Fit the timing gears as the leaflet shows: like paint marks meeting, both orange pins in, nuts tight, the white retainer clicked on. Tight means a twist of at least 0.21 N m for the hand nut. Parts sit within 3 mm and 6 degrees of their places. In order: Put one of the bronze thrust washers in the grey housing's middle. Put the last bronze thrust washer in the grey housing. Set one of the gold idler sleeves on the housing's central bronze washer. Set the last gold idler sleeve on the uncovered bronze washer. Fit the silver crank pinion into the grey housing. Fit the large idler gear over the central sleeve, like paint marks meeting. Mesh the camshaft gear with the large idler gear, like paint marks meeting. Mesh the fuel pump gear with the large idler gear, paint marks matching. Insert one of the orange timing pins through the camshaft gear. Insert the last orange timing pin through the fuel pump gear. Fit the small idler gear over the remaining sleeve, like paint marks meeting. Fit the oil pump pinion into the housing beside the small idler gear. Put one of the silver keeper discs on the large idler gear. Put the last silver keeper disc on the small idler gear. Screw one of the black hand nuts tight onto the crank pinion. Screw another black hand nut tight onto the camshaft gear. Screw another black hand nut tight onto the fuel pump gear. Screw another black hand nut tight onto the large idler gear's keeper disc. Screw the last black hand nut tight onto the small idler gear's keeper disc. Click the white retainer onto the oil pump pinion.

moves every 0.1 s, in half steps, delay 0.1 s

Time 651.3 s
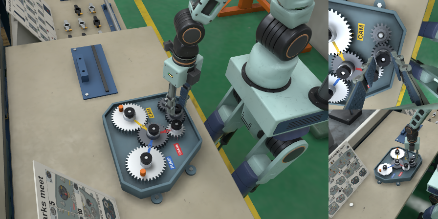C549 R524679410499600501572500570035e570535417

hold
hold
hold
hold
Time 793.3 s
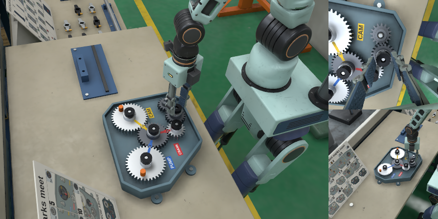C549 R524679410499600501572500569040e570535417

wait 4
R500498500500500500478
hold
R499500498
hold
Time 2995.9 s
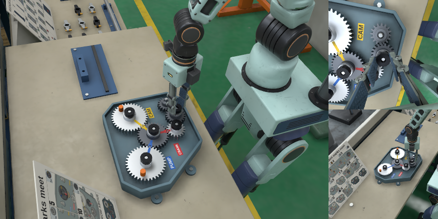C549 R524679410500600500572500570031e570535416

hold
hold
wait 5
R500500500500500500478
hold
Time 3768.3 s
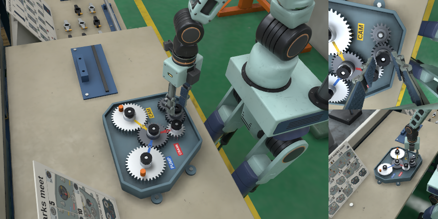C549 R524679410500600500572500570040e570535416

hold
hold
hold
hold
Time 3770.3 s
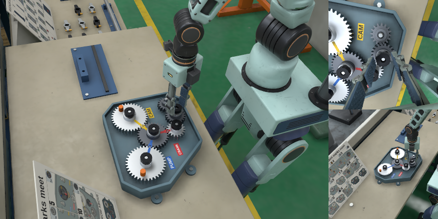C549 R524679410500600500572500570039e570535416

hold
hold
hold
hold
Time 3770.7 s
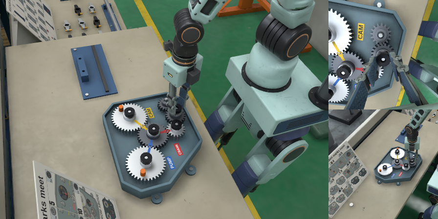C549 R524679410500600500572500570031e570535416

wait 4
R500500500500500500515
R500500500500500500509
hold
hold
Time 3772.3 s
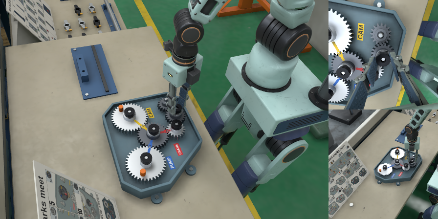C549 R524679410500600500572500570032e570535416

hold
hold
hold
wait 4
R500500500500500500514
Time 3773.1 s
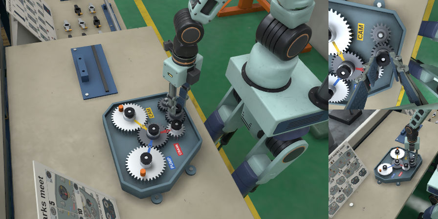C549 R524679410500600500572500570031e570535416

R500500500500500500509
hold
hold
hold
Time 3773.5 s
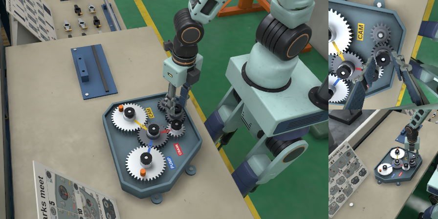C549 R524679410500600500572500570040e570535416

hold
hold
hold
R500500500500500500478
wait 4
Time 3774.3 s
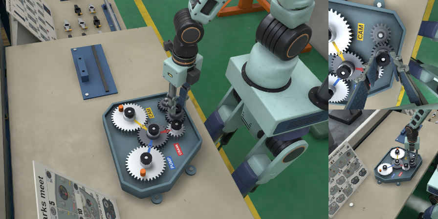C549 R524679410500600500572500570032e570535416

hold
hold
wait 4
R500500500500500500514
R500500500500500500509
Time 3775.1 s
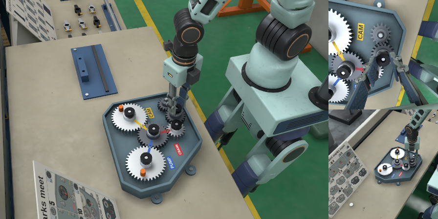C549 R524679410500600500572500570031e570535416

hold
hold
hold
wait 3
R500500500500500500478
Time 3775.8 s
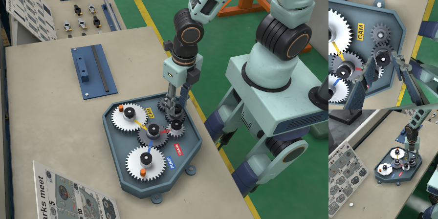C549 R524679410500600500572500570040e570535416

hold
hold
hold
hold
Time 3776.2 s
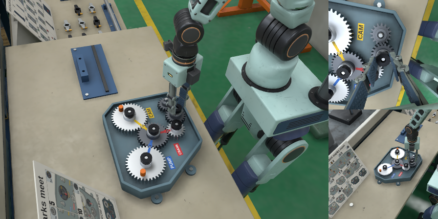C549 R524679410500600500572500570032e570535416

hold
hold
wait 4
R500500500500500500514
R500500500500500500509
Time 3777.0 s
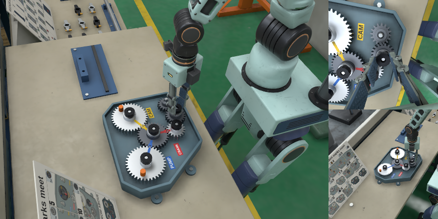C549 R524679410500600500572500570032e570535416

hold
hold
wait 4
R500500500500500500478
hold
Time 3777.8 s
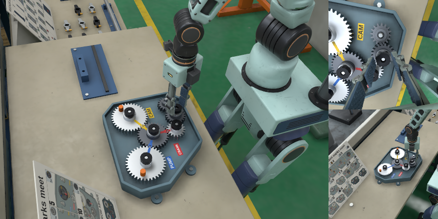C549 R524679410500600500572500570040e570535416

hold
hold
hold
hold
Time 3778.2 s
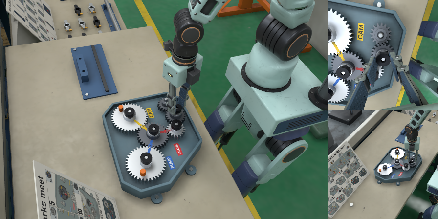C549 R524679410500600500572500570032e570535416

hold
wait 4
R500500500500500500515
R500500500500500500509
hold
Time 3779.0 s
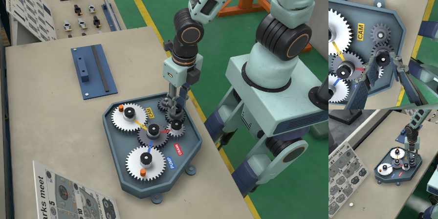C549 R524679410500600500572500570033e570535416

hold
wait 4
R500500500500500500478
hold
hold
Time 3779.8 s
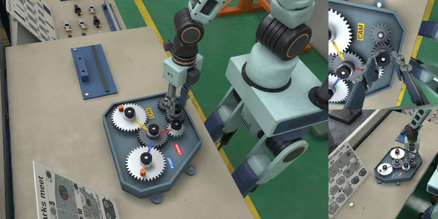C549 R524679410500600500572500570039e570535416

hold
hold
hold
hold
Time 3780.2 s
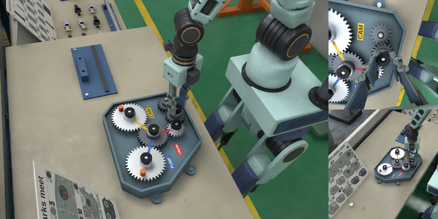C549 R524679410500600500572500570031e570535416

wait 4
R500500500500500500514
R500500500500500500509
hold
hold
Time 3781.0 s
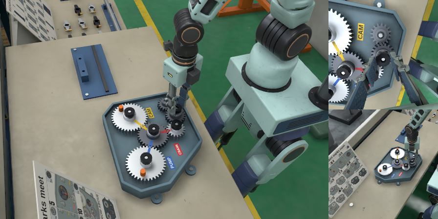C549 R524679410500600500572500570038e570535416

hold
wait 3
R500500500500500500478
hold
hold
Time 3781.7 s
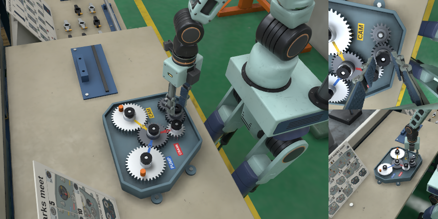C549 R524679410500600500572500570037e570535416

hold
hold
hold
hold
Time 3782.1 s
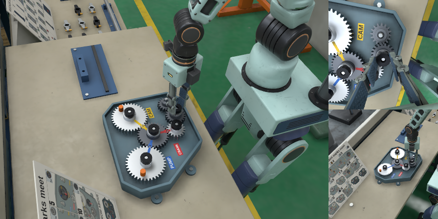C549 R524679410500600500572500570031e570535416

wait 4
R500500500500500500514
R500500500500500500509
hold
hold
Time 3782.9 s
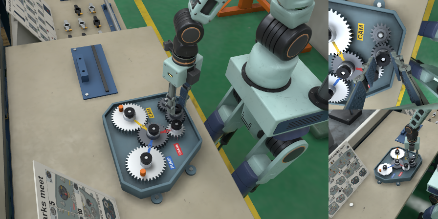C549 R524679410500600500572500570041e570535416

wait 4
R500500500500500500478
hold
hold
hold
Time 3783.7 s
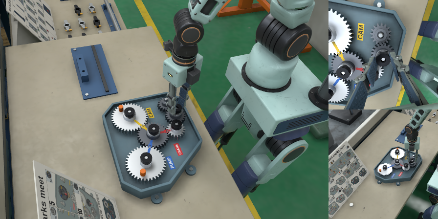C549 R524679410500600500572500570032e570535416

hold
hold
hold
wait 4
R500500500500500500514
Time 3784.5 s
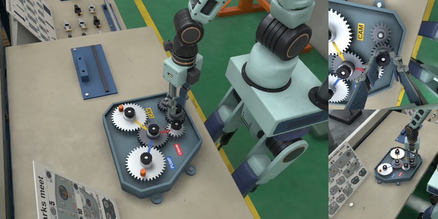C549 R524679410500600500572500570031e570535416

R500500500500500500509
hold
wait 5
R500500500500500500478
hold
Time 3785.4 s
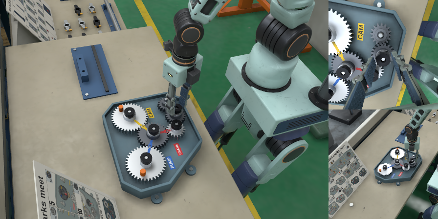C549 R524679410500600500572500570040e570535416

hold
hold
hold
hold
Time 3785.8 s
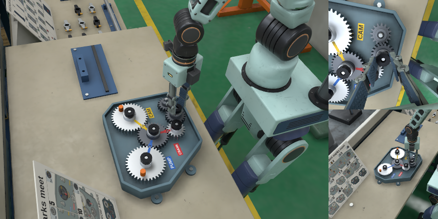C549 R524679410500600500572500570032e570535416

hold
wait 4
R500500500500500500515
R500500500500500500509
hold
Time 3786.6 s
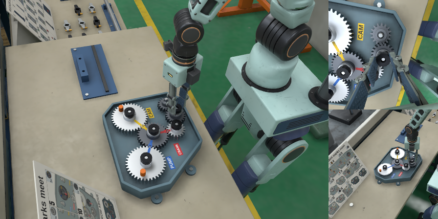C549 R524679410500600500572500570032e570535416

hold
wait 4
R500500500500500500478
hold
hold
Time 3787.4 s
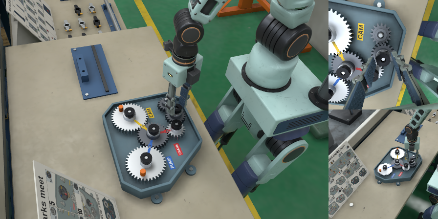C549 R524679410500600500572500570040e570535416

hold
hold
hold
hold
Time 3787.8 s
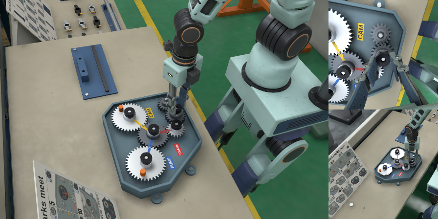C549 R524679410500600500572500570031e570535416

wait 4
R500500500500500500515
R500500500500500500509
hold
hold
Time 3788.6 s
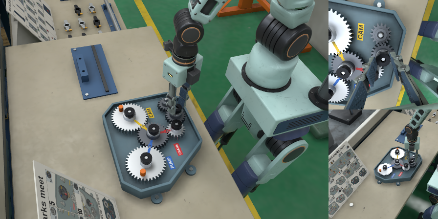C549 R524679410500600500572500570038e570535416

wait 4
R500500500500500500478
hold
hold
hold
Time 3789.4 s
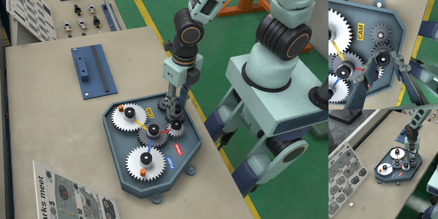C549 R524679410500600500572500570033e570535416

hold
hold
hold
hold
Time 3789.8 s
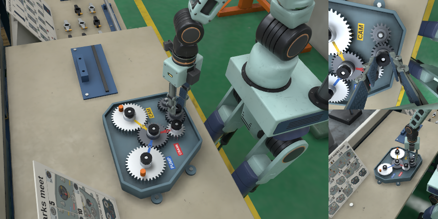C549 R524679410500600500572500570031e570535416

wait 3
R500500500500500500514
R500500500500500500509
hold
hold
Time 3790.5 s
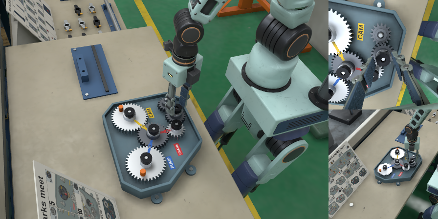C549 R524679410500600500572500570040e570535416

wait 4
R500500500500500500478
hold
hold
hold
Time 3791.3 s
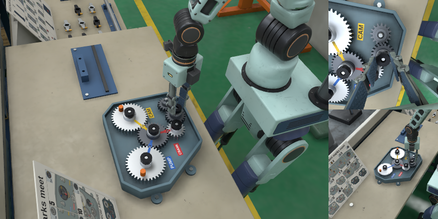C549 R524679410500600500572500570032e570535416

hold
hold
hold
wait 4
R500500500500500500515
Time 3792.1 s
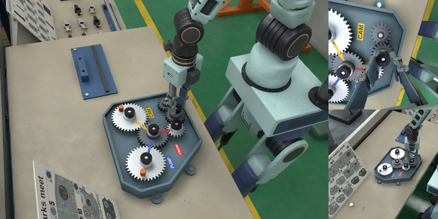C549 R524679410500600500572500570031e570535416

R500500500500500500509
hold
hold
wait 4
R500500500500500500478
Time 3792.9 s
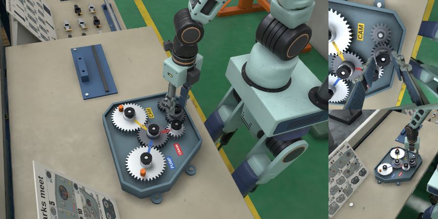C549 R524679410500600500572500570040e570535416

hold
hold
hold
hold
